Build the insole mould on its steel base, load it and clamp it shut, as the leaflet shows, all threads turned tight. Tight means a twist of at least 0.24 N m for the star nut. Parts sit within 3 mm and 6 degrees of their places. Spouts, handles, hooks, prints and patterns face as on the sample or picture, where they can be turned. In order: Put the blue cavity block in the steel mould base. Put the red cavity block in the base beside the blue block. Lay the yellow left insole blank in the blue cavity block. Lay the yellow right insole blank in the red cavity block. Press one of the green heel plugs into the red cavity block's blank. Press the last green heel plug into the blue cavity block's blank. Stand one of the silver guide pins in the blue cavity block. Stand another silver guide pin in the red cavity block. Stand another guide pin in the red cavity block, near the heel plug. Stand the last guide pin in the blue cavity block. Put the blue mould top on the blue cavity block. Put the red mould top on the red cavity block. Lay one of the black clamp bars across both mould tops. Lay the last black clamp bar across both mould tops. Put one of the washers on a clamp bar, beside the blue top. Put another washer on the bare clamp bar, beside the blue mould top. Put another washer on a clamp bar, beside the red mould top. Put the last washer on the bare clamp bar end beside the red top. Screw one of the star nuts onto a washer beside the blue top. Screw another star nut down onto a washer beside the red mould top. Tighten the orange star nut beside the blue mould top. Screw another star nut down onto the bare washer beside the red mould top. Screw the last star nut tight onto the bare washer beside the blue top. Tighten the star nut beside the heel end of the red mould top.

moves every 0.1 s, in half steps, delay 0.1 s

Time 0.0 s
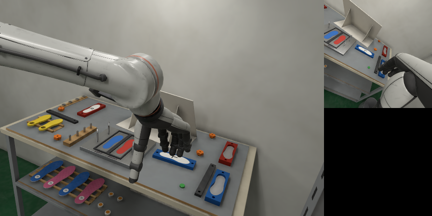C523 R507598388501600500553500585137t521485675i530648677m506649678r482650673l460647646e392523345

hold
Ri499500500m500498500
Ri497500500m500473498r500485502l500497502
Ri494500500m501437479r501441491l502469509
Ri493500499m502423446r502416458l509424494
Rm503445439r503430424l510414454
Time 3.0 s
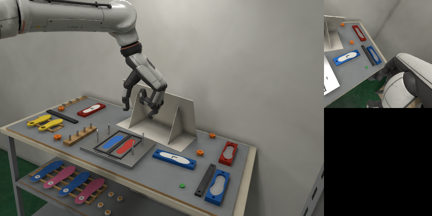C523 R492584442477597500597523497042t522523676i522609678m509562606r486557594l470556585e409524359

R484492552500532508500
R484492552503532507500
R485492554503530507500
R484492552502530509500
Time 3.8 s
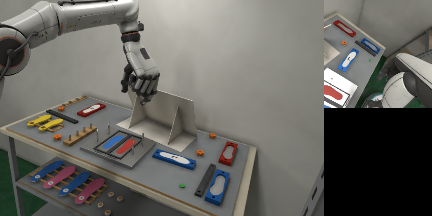C523 R485581467471595516583533454042t522523676i522609678m509562606r486557594l470556585e420534383

R488494532501508502500
hold
R498496500
hold
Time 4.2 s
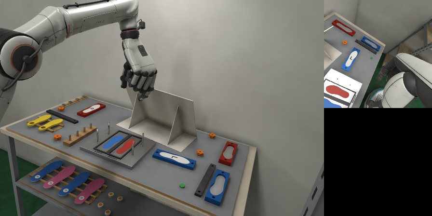C523 R484580472471594517581534452042t522523676i522609678m509562606r486557594l470556585e422536387

hold
B504499501
B514498504
R502500499 B527496509
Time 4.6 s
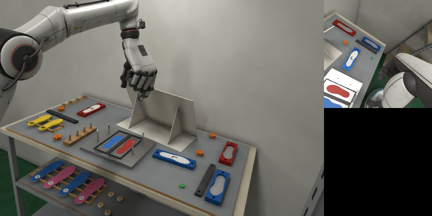C523 R484579473471594518581534452041t522523676i522609678m509562606r486557594l470556585e423536389

B540494513
B551493516
B557492517
B561492519
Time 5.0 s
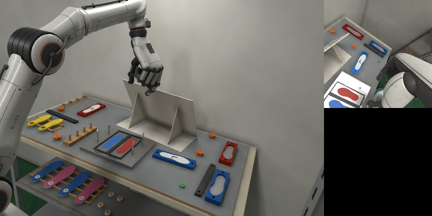C523 R491580494470594516583534456042t522523676i522609678m509562606r486557594l470556585e434536406

B560492519
B558492518
B553492517
B544493514
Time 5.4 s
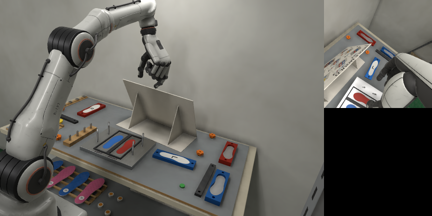C523 R499580519469594514585534460041t522523676i522609678m509562606r486557594l470556585e446536428

B533495511
B520497507
hold
hold
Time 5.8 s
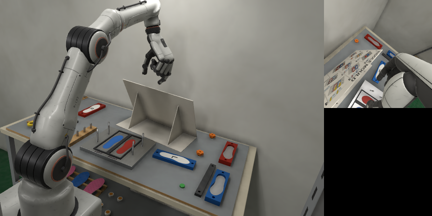C523 R501580529469594513586534462041t522523676i522609678m509562606r486557594l470556585e450536437

R499496496502500500500
hold
hold
hold
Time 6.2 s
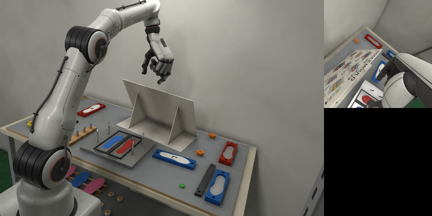C523 R501580529469594514586534463041t522523676i522609678m509562606r486557594l470556585e450536436

hold
R501496494
R502494490
R502494492
hold
